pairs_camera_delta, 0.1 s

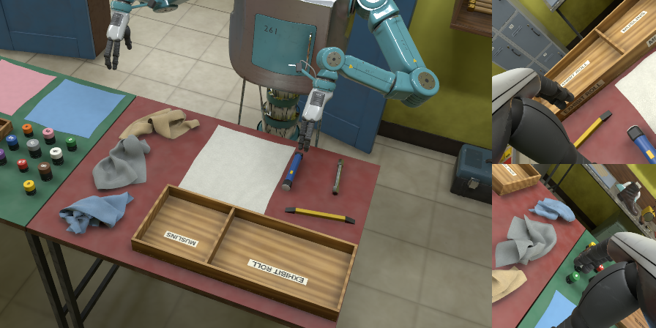R -397 -344 1758, -6 71 71, -29 66 -69, 96, tips 15 -12 123, 21 106 124, 4 106 125. L 178 -88 1604, -6 71 70, 29 -66 69, 96, tips 15 12 123, 21 -106 124, 4 -106 125. Base. Camera 2025, 6 -71 -70

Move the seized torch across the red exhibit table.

R: position x=+0 y=+0 z=+0 | L: position x=+0 y=+0 z=+0 middle middle_x=+0 middle_y=+1 middle_z=+0 | base forward=+0 left=+0 turn_left=+0.0
